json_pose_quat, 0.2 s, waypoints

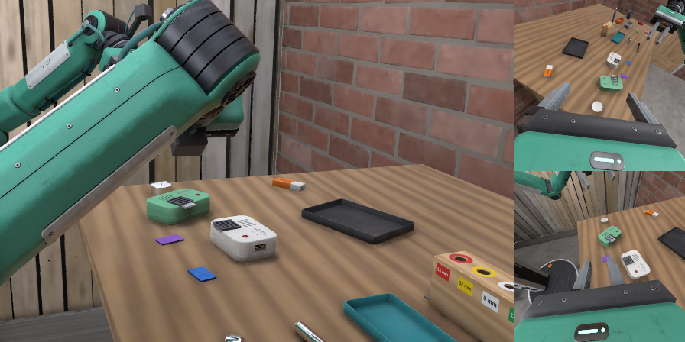R 601 -236 1016, 0 83 -56, 100 1 1, 30. L 638 136 1015, 38 -78 -50, -88 -47 6, 110. Camera 492 -905 1171, 30 92 -26, 95 -30 4
{"right": {"position": [0.601, -0.236, 1.016], "rotation": [0.330, -0.619, -0.630, -0.333], "gripper": 0.030}, "left": {"position": [0.638, 0.136, 1.015], "rotation": [0.281, 0.749, -0.433, 0.415], "gripper": 0.110}}

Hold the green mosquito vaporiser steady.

{"right": {"position": [0.624, -0.204, 1.003], "rotation": [0.322, -0.587, -0.687, -0.282]}, "left": {"position": [0.641, 0.094, 0.999], "rotation": [0.250, 0.770, -0.440, 0.388]}}
